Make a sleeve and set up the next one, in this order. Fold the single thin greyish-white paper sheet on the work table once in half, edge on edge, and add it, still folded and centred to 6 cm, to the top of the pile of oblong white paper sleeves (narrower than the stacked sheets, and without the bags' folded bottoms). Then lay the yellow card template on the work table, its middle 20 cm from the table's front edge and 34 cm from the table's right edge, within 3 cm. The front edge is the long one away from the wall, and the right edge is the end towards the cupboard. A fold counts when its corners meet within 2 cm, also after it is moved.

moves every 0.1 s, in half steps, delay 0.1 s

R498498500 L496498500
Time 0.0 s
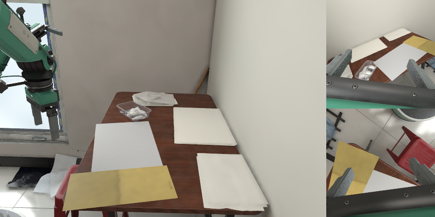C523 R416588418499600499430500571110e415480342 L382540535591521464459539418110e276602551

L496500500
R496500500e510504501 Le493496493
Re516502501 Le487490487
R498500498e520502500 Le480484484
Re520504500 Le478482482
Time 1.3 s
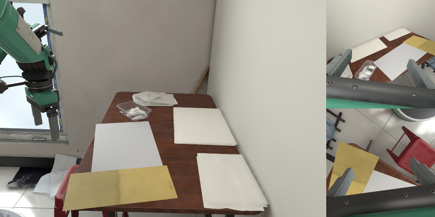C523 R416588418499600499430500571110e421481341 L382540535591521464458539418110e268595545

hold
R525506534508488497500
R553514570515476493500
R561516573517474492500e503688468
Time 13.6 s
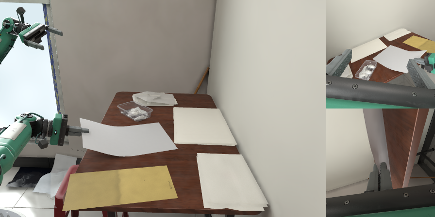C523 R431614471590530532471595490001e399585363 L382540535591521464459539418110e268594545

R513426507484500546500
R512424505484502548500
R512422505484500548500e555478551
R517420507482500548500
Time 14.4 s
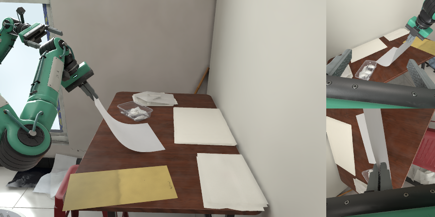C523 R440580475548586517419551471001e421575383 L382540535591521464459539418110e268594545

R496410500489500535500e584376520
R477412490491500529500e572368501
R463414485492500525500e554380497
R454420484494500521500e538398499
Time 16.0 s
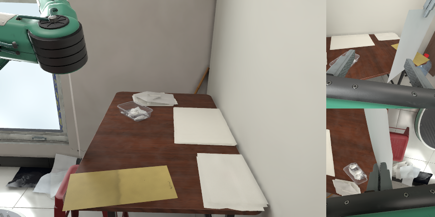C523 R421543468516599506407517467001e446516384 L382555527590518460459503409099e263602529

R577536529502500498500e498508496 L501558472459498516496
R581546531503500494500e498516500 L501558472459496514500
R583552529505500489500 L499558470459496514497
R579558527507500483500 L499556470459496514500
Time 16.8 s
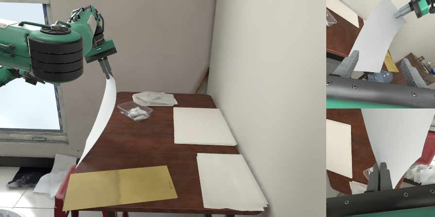C523 R455566480532594511411534468001e445522382 L383581514589511456470441425084e256608503

R552576519516500456500 L499556472459496516496
R542574518516500454500 L499558472459496516500
R535572515518500452500 L499558472459496514496
R534568515518500452500e491546507 L501558472459496514500
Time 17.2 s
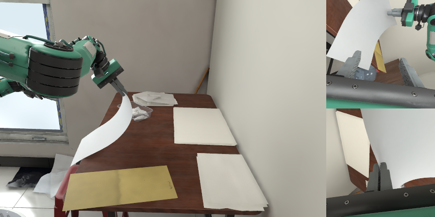C523 R467583484558579521426562474001e443531381 L384594508589507455480418447076e254609492

R531564513518500452500 L501558472459496514496
R529562511518500452500 L501558472459498514500e506496455
R523560510518500450500 L499558472459498514497
R515558507518500450500 L499558472461496514500
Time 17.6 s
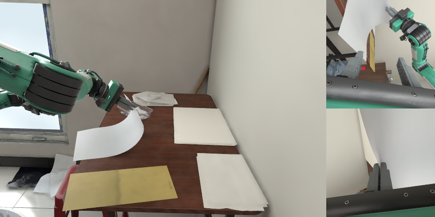C523 R474598487581551529452586483001e441542383 L384607502590503456490404475068e254608482

R502552504516500454500 L500554474463496513500
R496530502509500471500 L499532484477498508500
R494510503
hold
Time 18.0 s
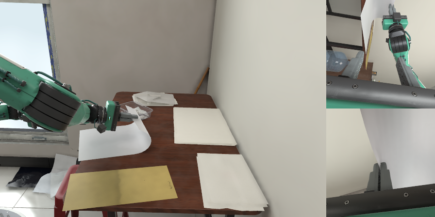C523 R476609488592521533480598493001e437554388 L385617496591500458499400500065e254607475

hold
hold
hold
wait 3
R467500491502502496500 L510506499500502500500
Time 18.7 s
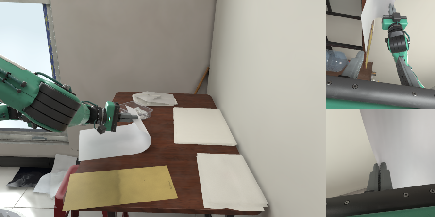C523 R476609488592521533480598493001e437554388 L385617496591500458500400500065e254607475

R434504484503506494500e490518505 L522514496500504500500
R422506481503506494500 L528518493500504500500
R424504483501506492500 L528520495500504500500
R422506481501506492500 L528520493
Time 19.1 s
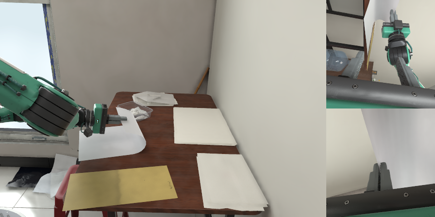C523 R464610485594517530484599495001e435557389 L390621496590500456500400500065e259607477

R422506481503506492500 L528520493500504500500
R424506481503504492500e485528509 L528520493
R424508481501502494500e485526509 L528518495500504500500
R426514481501500494500e481530508 L528520495
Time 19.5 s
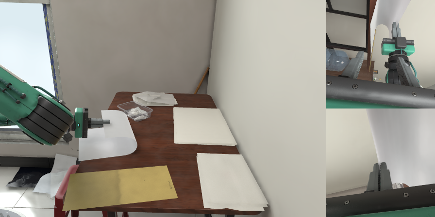C523 R447611481595511527489599497001e431564390 L396626494588500453500400500065e265608479

R428520480501500494500 L526518496500504500500
R430526482501500494500e464548497 L514510497
R438530484e453554486 L502502500
R461520490e467536487
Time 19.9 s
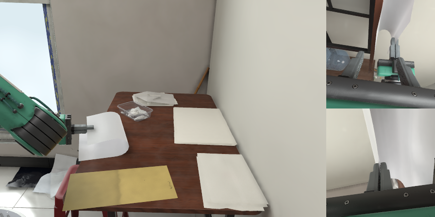C523 R432617477596508527492600498001e426572390 L401629494587500451500400500065e271608482

R486506495500500498500
hold
hold
R492516501e486514495 L519500492
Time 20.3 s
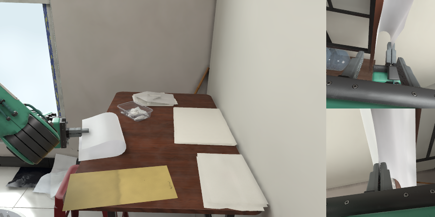C523 R429619476596507527493600498001e421576389 L401629494587500451500400500065e271608482

R486534497e471528491 L537502487
R484542497500500502500e471528495 L527500489e523498508
R484538497 L512498495e507500511
R488522499 L526498494e514500525
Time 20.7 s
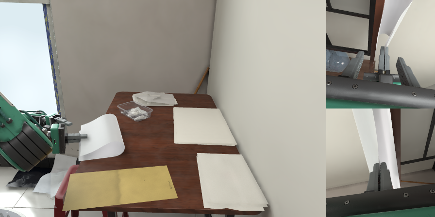C523 R427626475596508527492600498001e417581388 L406630492587500451500400500065e276608482

R494506501 L549496487e534496539
R500500500 L563498484e548492538
L559498485e547490534
L535496489e528494524
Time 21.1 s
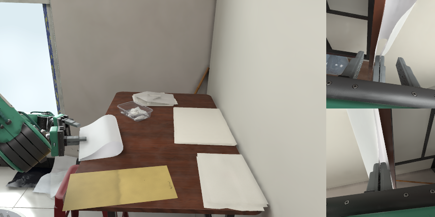C523 R426628475596508527492600498001e415582388 L417630489587500451500400500065e282607489

L510498497
hold
hold
R498498500 L498498500500500500460
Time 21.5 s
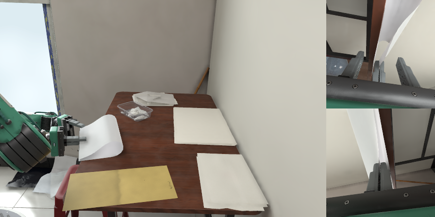C523 R426628475596508527492600498001e415582388 L420630488587500451500400500065e286606492

L498498500500500500460
L496498500500500500460
L496498500500500500461
hold
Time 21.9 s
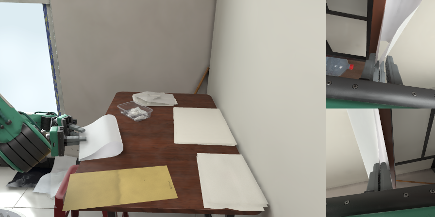C523 R426628475596508527492600498001e415582388 L420630489587500451500400500011e286606492

hold
hold
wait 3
R498496500500500500512
R494494499
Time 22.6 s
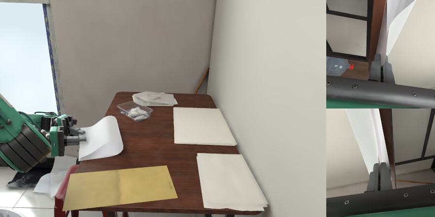C523 R426628475596508527492600498001e415582388 L420630489587500451500400500002e285606492

R473494492e480514484
R453496486498498500505e459528470
R447488487492494501500e461522463
R455474490484490503517e479508466
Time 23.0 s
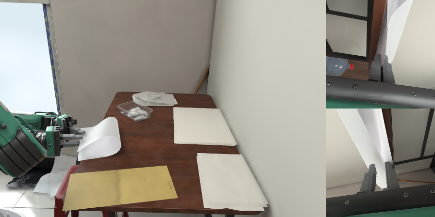C523 R421627474596509528491600497018e411585385 L420630489587500451500400500002e285606492

R467456495472484507500e507484467
R480444500463478507516e532464473
R490442503457474508500e544452478
R496448504453472510510e549448482
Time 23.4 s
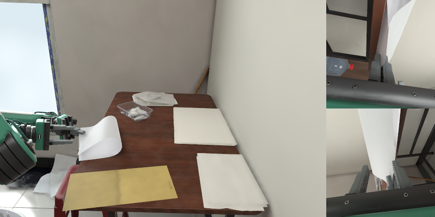C523 R414619472591520536488597477051e411582378 L420630489587500451500400500002e286606492

R507458505451472511500e547446486
R515470509453472510510e545444492
R519480508453474510500
R519486508453474510509
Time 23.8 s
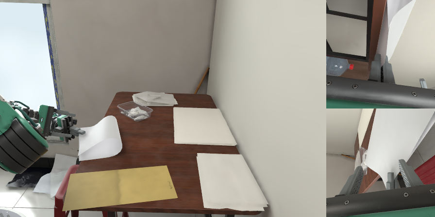C523 R415610474580541543490581442071e422571374 L420630488587500451500400500002e285606492

R519486506453472510500
R521486506451472511510
R520484504451472511500
R520484504453472512510
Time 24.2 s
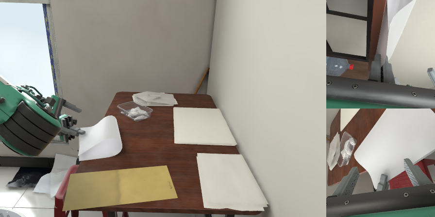C523 R420608475568562539500554416090e430560375 L420630488587500451500400500002e285606492

R520484502453474512500
R520486502453474510509
R522492504455474510500
R527502506461478510500
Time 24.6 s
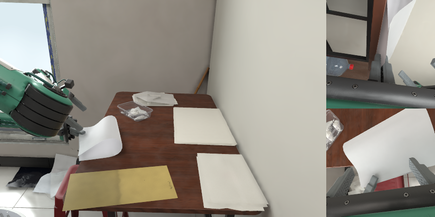C523 R425605476555579527515522404109e436550379 L420630488587500451500400500002e285606492

R535520507472484507500
R541540508482490504500
R539560510e499508512
R533572511e495516512
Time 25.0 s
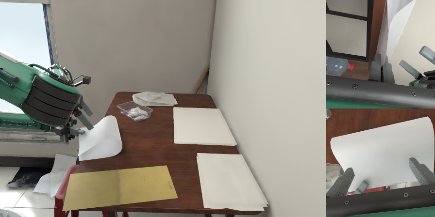C523 R433610477548587514527501404109e439547383 L420630489587500451500400500002e285606492

R527572508
R527564508
R533546509
R541528512
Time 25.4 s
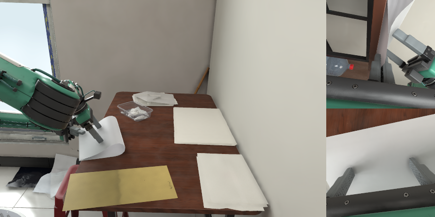C523 R440625479548587514528500404109e437551385 L420630489587500451500400500002e285606492

R549512514
R554504515
R554500515
R550498516
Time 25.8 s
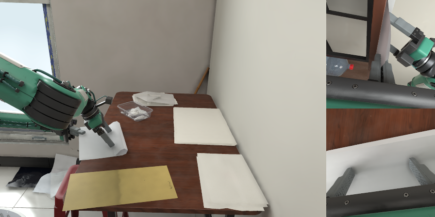C523 R451630482548587514528500404109e438552387 L420630489587500451500400500002e285606492

R543500514
R535502511
R529506507
R529508505
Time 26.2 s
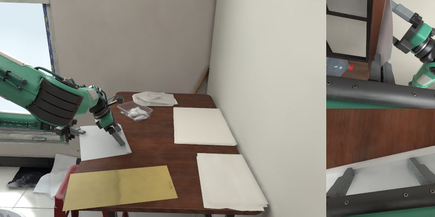C523 R460630485547587514528500404109e438551390 L420630489588500452500400500002e286606491

R524510502
L488502497
hold
hold
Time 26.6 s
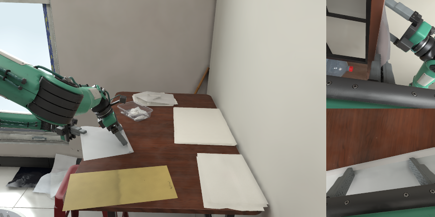C523 R462630486546588515530501404109e439550390 L421629489588500453500400500002e287606491

hold
hold
hold
hold
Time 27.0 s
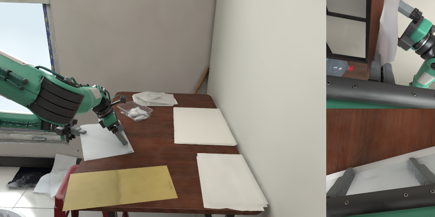C523 R462630486547587513527500404109e439551392 L421629488588500453500400500002e286606491

hold
R501474494504498498500
R489438493508500495494 L488502503500502500540
R463418491518506494500 L492498501500502498540
